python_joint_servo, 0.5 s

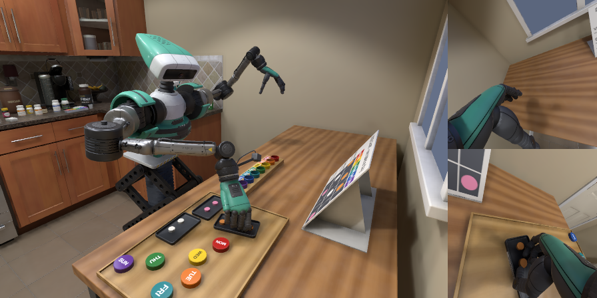R joints 101 64 -99 101 59 -79 86, 557 -337 10, -9 8 -99, 73 -67 -13, 12, tips 17 27 106, 17 66 107, 6 43 75, -10 40 66, -21 39 60. L joints 124 85 -72 112 78 -104 45, 430 421 309, 1 0 -100, -91 -42 -1, 96, tips 15 12 123, 21 -106 124, 4 -106 125, -13 -107 122, -28 -104 102. Torso joints 208. Base. Camera 776 -893 464, -41 85 -34, 90 43 0
right.servo_j([1.757, 1.111, -1.722, 1.768, 1.028, -1.372, 1.494])
right.gripper.move(0.012)
right.move_thumb(0.017, 0.027, 0.106)
right.move_index(0.017, 0.066, 0.107)
right.move_middle(0.006, 0.043, 0.075)
right.move_ring(-0.010, 0.040, 0.066)
right.move_little(-0.021, 0.039, 0.060)
left.servo_j([2.166, 1.483, -1.254, 1.949, 1.368, -1.813, 0.778])
left.gripper.move(0.096)
left.move_thumb(0.015, 0.012, 0.123)
left.move_index(0.021, -0.106, 0.124)
left.move_middle(0.004, -0.106, 0.125)
left.move_ring(-0.013, -0.107, 0.122)
left.move_little(-0.028, -0.104, 0.102)
torso.move(0.208)
base.move(0.000, 0.000, 0.000)

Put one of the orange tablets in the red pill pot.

right.servo_j([1.756, 1.112, -1.722, 1.768, 1.028, -1.371, 1.494])
right.gripper.move(0.004)
right.move_thumb(0.017, 0.032, 0.106)
right.move_index(0.018, 0.059, 0.108)
right.move_little(-0.021, 0.039, 0.059)
left.servo_j([2.166, 1.482, -1.254, 1.949, 1.367, -1.814, 0.778])
